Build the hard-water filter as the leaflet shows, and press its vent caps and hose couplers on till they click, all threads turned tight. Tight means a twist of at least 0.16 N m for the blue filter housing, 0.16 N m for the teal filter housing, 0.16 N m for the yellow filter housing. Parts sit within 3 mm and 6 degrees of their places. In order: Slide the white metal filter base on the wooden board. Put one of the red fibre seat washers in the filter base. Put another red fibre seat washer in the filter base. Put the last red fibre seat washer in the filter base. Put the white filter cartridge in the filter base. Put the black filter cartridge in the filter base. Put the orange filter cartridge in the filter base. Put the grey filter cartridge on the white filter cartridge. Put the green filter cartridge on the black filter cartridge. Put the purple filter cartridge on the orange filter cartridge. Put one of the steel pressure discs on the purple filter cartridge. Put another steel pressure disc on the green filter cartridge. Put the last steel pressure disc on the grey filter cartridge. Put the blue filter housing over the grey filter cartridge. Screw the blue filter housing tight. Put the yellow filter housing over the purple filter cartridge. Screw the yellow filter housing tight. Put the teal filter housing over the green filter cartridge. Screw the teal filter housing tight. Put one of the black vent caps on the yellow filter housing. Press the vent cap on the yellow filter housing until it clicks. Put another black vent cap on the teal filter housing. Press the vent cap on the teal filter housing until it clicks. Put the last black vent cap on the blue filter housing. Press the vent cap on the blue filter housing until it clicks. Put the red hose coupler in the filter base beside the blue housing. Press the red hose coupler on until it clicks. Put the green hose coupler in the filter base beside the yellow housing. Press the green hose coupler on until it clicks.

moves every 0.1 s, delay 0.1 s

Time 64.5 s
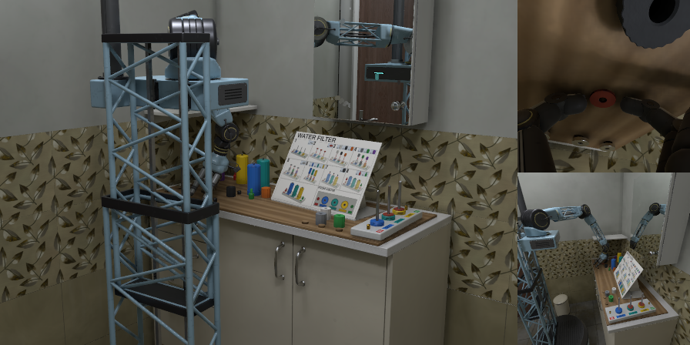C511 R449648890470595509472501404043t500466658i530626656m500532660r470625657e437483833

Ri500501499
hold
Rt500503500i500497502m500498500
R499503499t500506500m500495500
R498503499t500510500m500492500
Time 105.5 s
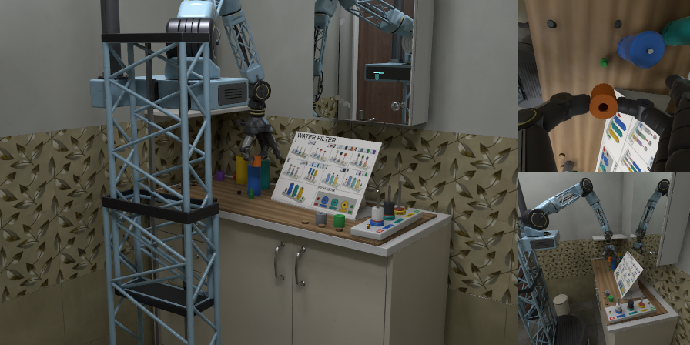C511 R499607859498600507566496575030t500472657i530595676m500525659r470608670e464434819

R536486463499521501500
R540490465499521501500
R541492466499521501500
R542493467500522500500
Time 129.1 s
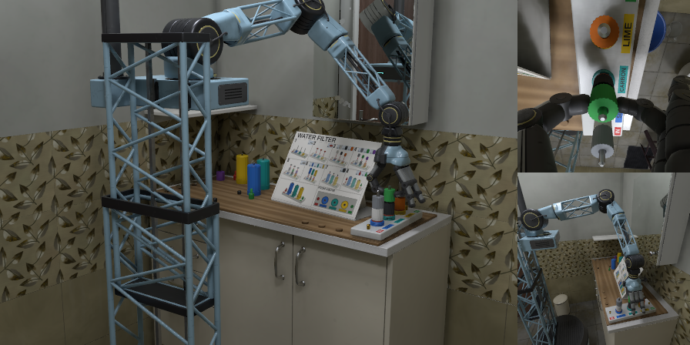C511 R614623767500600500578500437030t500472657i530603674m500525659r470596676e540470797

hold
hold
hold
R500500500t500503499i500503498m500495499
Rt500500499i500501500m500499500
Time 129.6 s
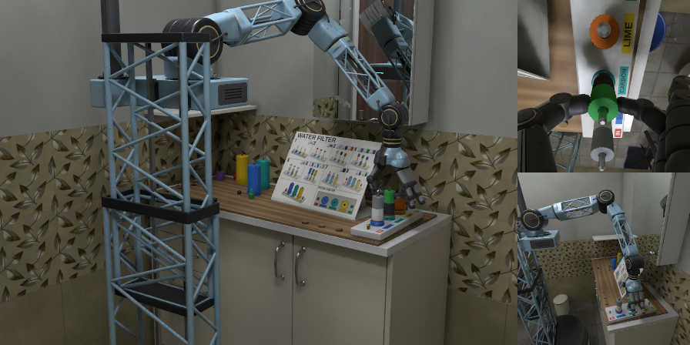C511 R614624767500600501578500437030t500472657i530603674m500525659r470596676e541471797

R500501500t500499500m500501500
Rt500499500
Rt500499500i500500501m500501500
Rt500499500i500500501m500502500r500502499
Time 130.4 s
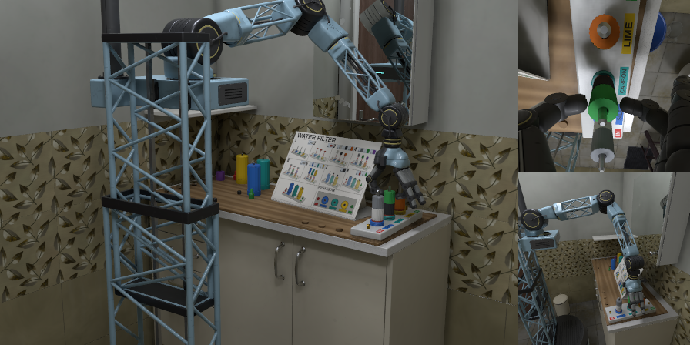C511 R614624767500600501578500437045t500465658i530608670m500533660r470606671e541471797

Rt500499501i500511492m500501501r500512491
Rt500494508i500503498m500507507r500503498
Rt500479517i500490506m500524516r500490507
Rt500461519i500478514m500543518r500478514
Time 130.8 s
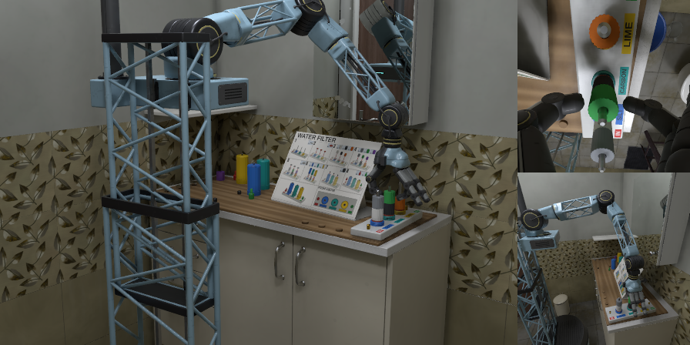C511 R614624767500600501578500437056t500460662i530618662m500539665r470618662e541471797

Rt500453511i500475514m500546510r500475514
Rt500469503i500482509m500530502r500482509
Rt500481497m500513498
hold
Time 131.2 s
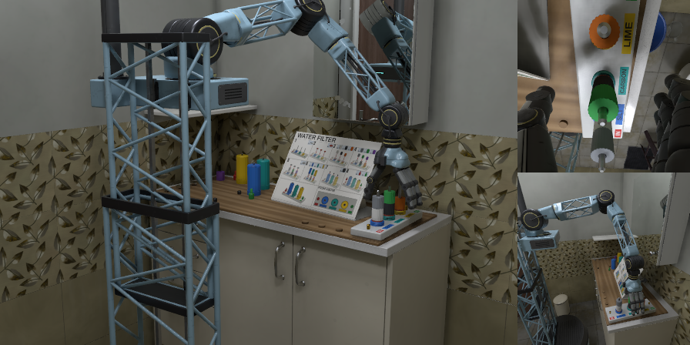C511 R614624767500600501578500437152t500413678i530592678m500589679r470593677e541471797

Rm500501500
hold
Re494506507
Re489515514
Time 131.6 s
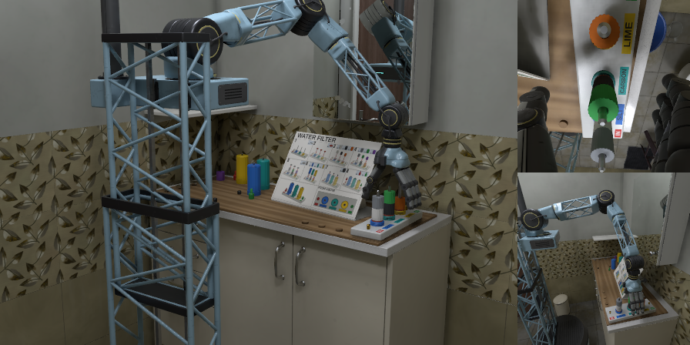C511 R615624767500600501578500437152t500408676i530591678m500591678r470591678e541471797

R499500500e488520516
Re488519515
Re487521515
Re487521514
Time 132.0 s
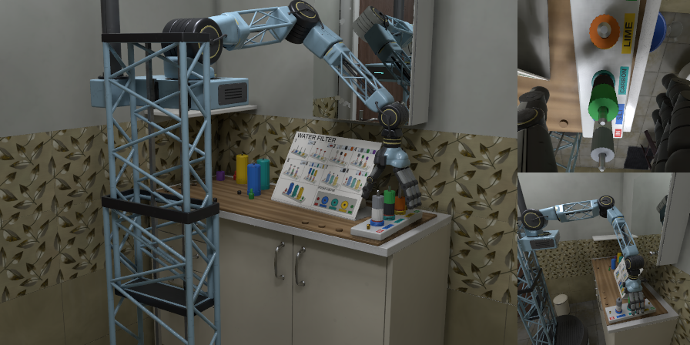C511 R614624767500600501578500437152t500407676i530591678m500590678r470591678e536478803

R500500500e486522514
Re488523512
Re488523511
R499497500500499500500t500504500i500496500m500497500r500496500e489516511
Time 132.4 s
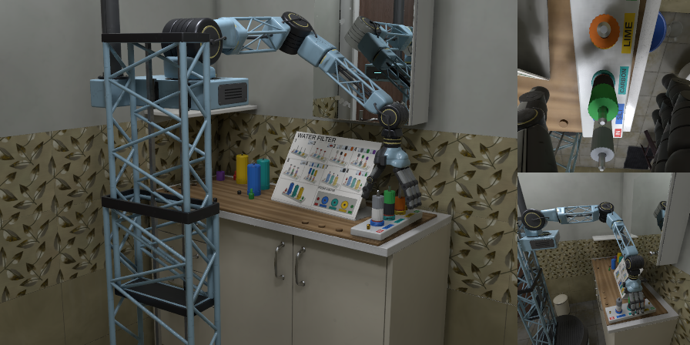C511 R614624767500600501578500437152t500407676i530591678m500590678r470591678e530487809

R497490502499498500500t500507500i500493500m500493500r500492500e489502508
R492480506498495500500t500510500i500491500m500491500r500490500e485490510
R484472513496490501500t500510500i500490500m500490500r500490500e476482515
R475468519495484501500t500509500i500490500m500490500r500490500e464478521
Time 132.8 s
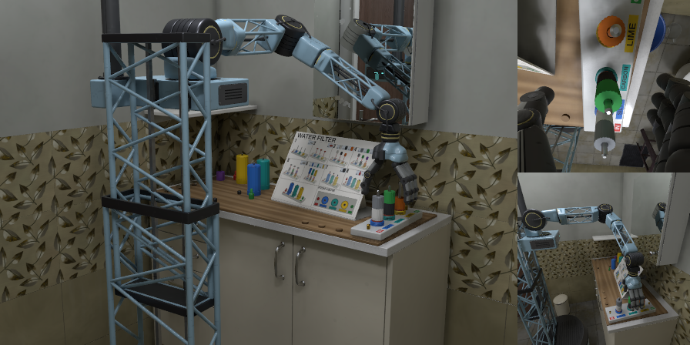C511 R612618768500600499581499442142t500416676i530582679m500582679r470581678e525489812

R466467523493481502500t500508500i500490500m500490500r500490500e453478525
R459472525492479502500t500507499i500490499m500490499r500490499e446482526
R454480526492479501500t500506500i500490500m500490500r500489500e442488525
R450489526492479501500t500506500i500489500m500490500r500489500e439493523
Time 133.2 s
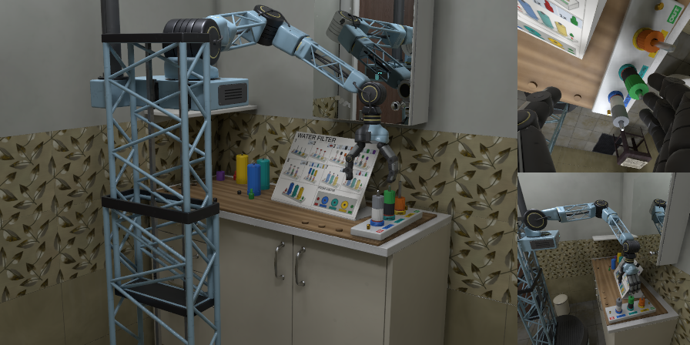C511 R597605778501599489594496467119t500426676i530568678m500568678r470568678e507480822

R449497526492480501500t500507500i500489500m500490500r500489500e435496521
R449503527492480500500t500509500i500489500m500489500r500489500e435500517
R451506529492479499500t500509500i500489500m500489500r500489500e433503514
R452507532493479499500t500510500i500489500m500489500r500489500e434505510
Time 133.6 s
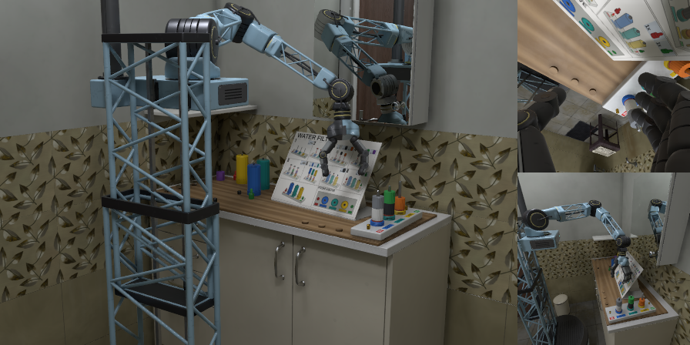C511 R576605789506598479600493497099t500434676i530555678m500556678r470555678e480478831

R453507533493479499500t500510500i500488500m500489500r500488500e432508507
R454509534493478498500t500510500i500488500m500488500r500488500e431509503
R454509534493478497500t500510500i500488500m500488500r500488500e432507499
R453509534494478497500t500510500i500495500m500489500r500495500e432509494
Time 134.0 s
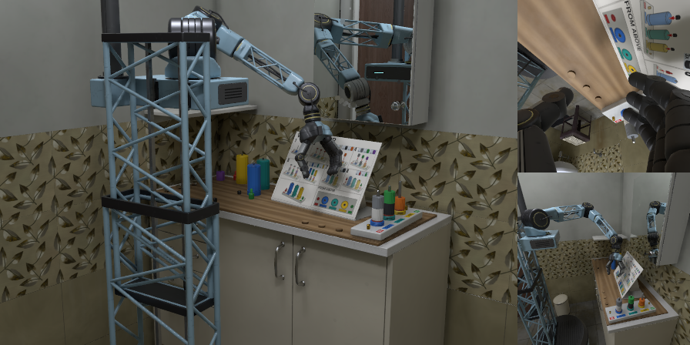C511 R556608803517595473595492529074t500444676i530541678m500542678r470541678e451480834

R454508534494478496500t500510500i500495500m500495500r500495500e431510490
R454509533494478496500t500511500i500496500m500496500e434512487
R454508534495478496500t500512500r500497500e436511484
R454510533496479495500t500501499r500499500e437513480
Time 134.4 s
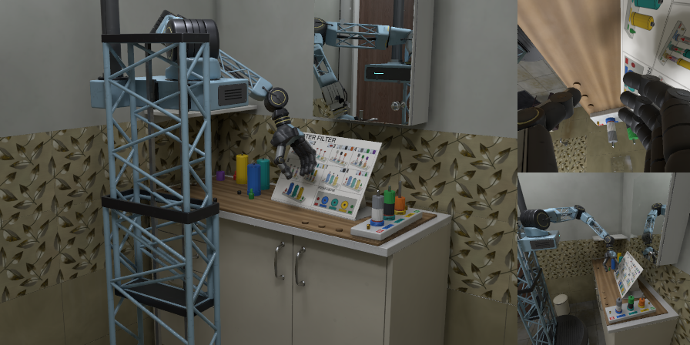C511 R536611818531591472580491559055t500456676i530535678m500534678r470535678e422484830

R454509533496478494500t500504499i500497499m500497499r500497500e438513476
R453509532496478494500t500503500i500500499m500500499r500499500e441515473
R453508533497478494500t500505500i500501500m500501500e443516470
R454509532497478494500t500501500i500501500m500501500e445519468
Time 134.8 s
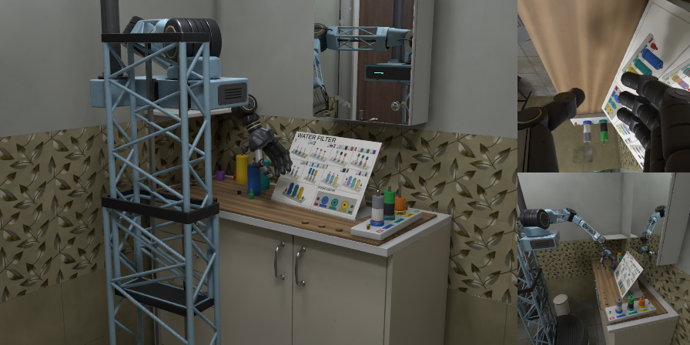C511 R517615832546586480556489582048t500461676i530533678m500532678r470533678e396490820

R455509532498477493500t500504499i500498500m500498500r500498500e450517466
R455509533498477493500t500501500i500501500m500500501r500501500e454517465
R454508532499478493500t500504499i500499500m500498500r500499500e459517465
R455508533500478493500t500501500i500501500m500501500r500501500e463519465
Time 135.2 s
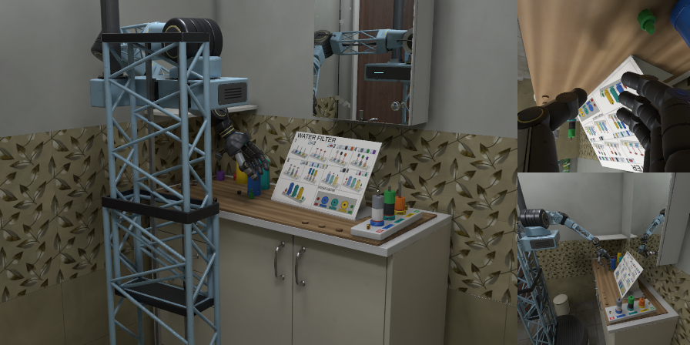C511 R497619846559580494525488596046t500464676i530533678m500533678r470533678e374498806

R457508534500477493500e468517467
R461509537500477493500e475520471
R466509541501478493500e483519478
R471509546502479494500e491519486
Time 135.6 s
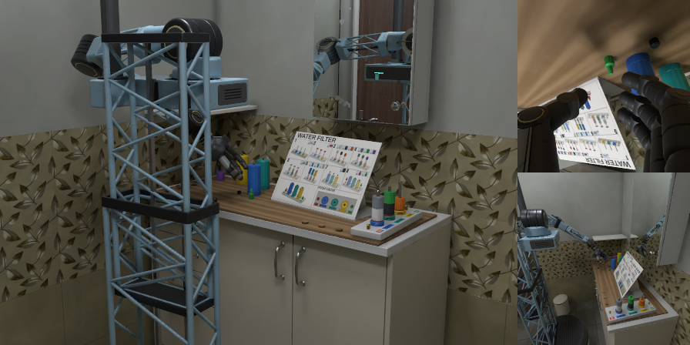C511 R479622862566574515492488599045t500464675i530533678m500533678r470533678e360506792

R476509549502479494500
R480509550502479494500
R482508551503479494500
R484508552504480495500
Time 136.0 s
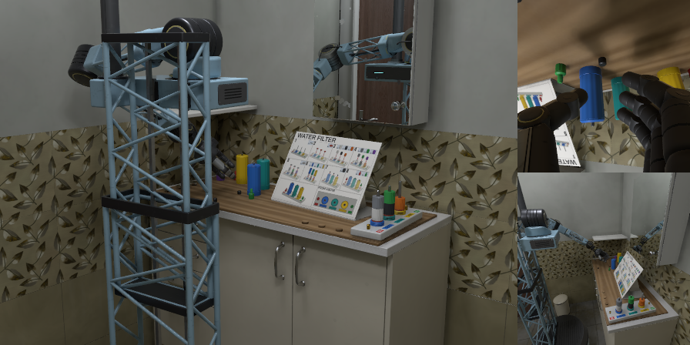C511 R469625883565567536461488591045t500464675i530534678m500533678r470533678e358514788

R484508552504480495500
R484506552504480495500
R485506552504480496500
R486506552504480496500e532486535
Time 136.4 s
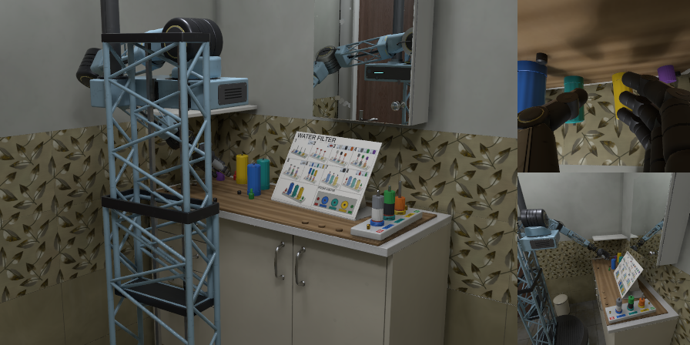C511 R461628906557560557436489576045t500464675i530534678m500533678r470533678e363517793

R487506554505480496500e536489536
R487506553505481497500
R487506551505482498500
R491505545505484498500
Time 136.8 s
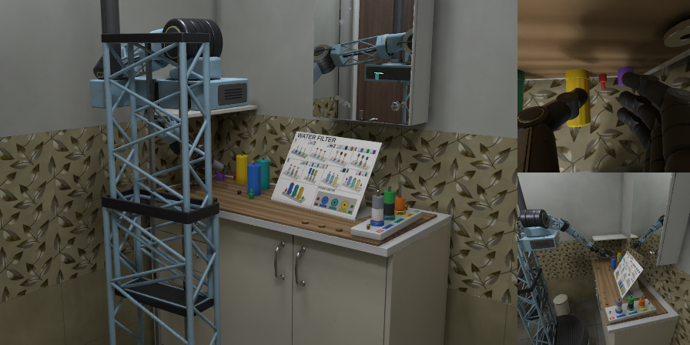C511 R454631928542553574417489555045t500464675i530534678m500533678r470533678e376516805

R497506535504488499500
R500504522502493500500
R502501510
hold
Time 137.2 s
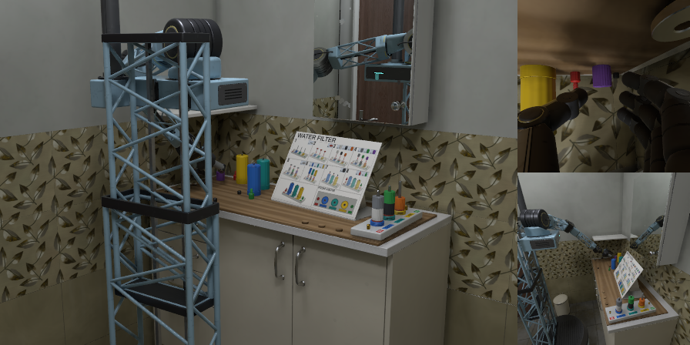C511 R451633941532549581410489542045t500464675i530534678m500533678r470533678e387519812

hold
R502500500
hold
hold
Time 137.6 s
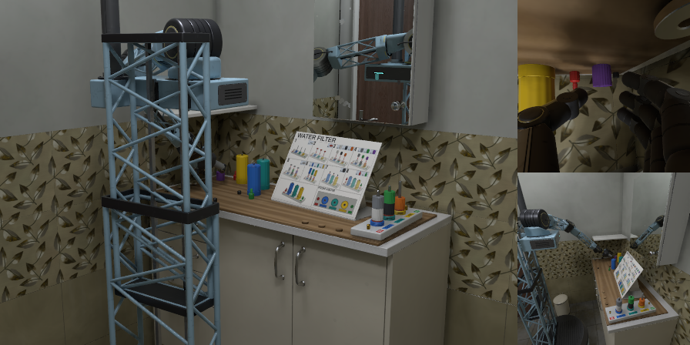C511 R451633941532549581410489542045t500464675i530534678m500533678r470533678e388519813

Re506494506
Re513484511
Re517481514
R500500500e519480514
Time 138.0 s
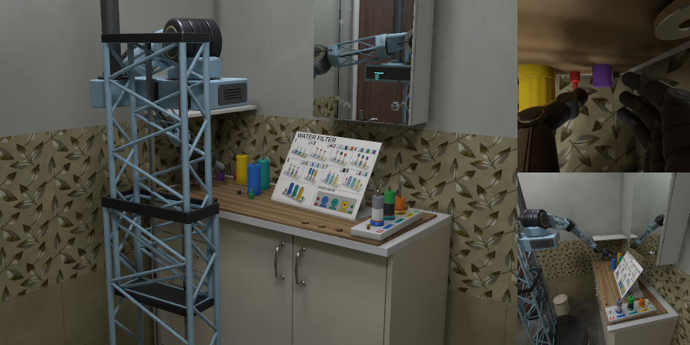C511 R452633941532549581410489542045t500464675i530534678m500533678r470533678e390516815

Re520482514
Re523482515
Re524482514
R500500500e527482514
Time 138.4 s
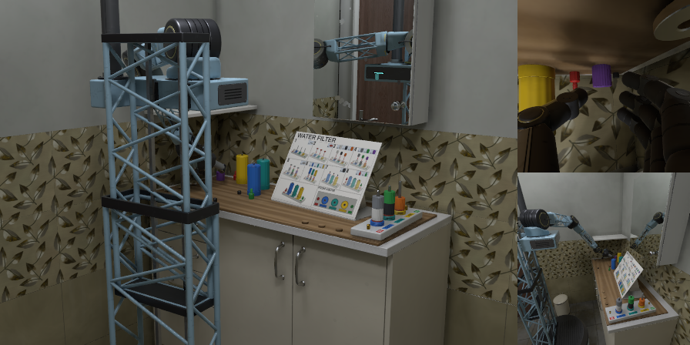C511 R451634941532549581410489542045t500464675i530534678m500533678r470533678e398509821

Re529483514
R509497502e532483514
R514496504e535485514
R520495505e537488514
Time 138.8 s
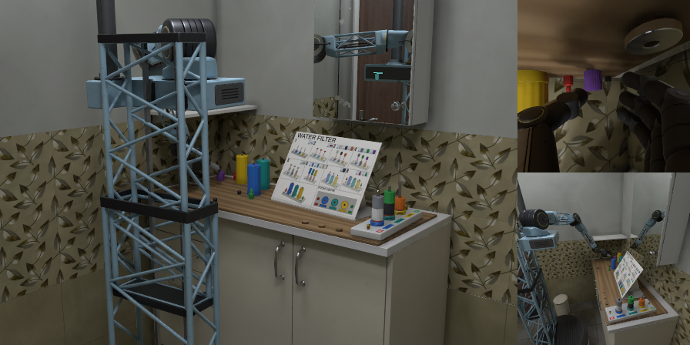C511 R445635940531549581410489542045t500464675i530534678m500533678r470533678e407502825

R508501501500500501500e492505497 B500500500
Re494506498
hold
hold
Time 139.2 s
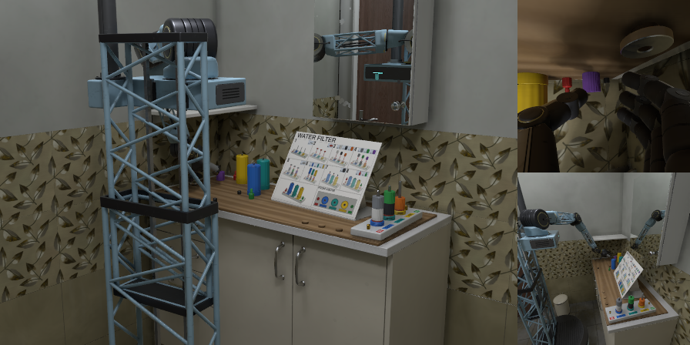C511 R445635939531550581410488541045t500464675i530534678m500533678r470533678e408501826

hold
R499503499500500500500
R497504497
R495505494
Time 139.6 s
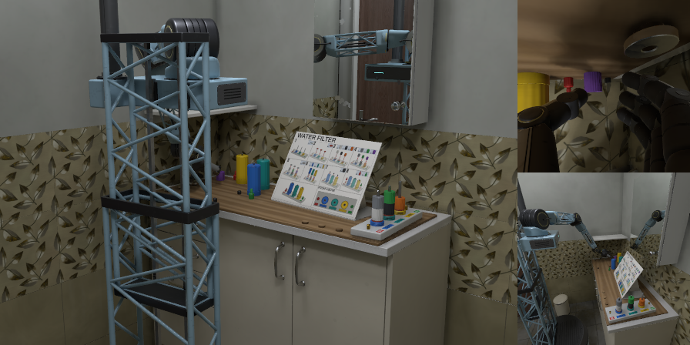C511 R446636939531550581410489541045t500464675i530534678m500533678r470533678e408502825

R493503494
R493501496
hold
hold
